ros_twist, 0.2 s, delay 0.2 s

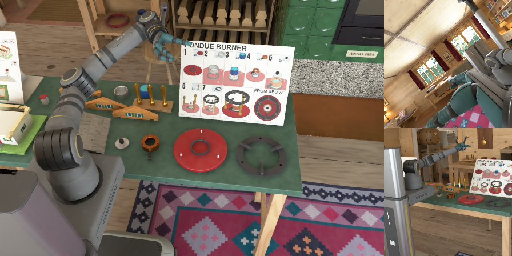R 371 -259 406, -42 -91 -2, -90 41 10, 81, tips 13 -10 103, 17 89 104, 3 81 105. Base. Camera -402 -422 936, 66 12 -74, 14 -99 -3

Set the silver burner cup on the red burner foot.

twist: {linear: {x: 0.000, y: 0.000, z: 0.000}, angular: {x: 0.00, y: 0.00, z: 0.00}}
gripper: {position: 0.061}
thumb: {thumb_x: 0.000, thumb_y: 0.000, thumb_z: 0.000}
index: {index_x: -0.005, index_y: 0.000, index_z: -0.001}
middle: {middle_x: 0.003, middle_y: -0.009, middle_z: -0.033}
cmd_vel: {linear: {x: 0.000, y: 0.000}, angular: {z: 0.00}}
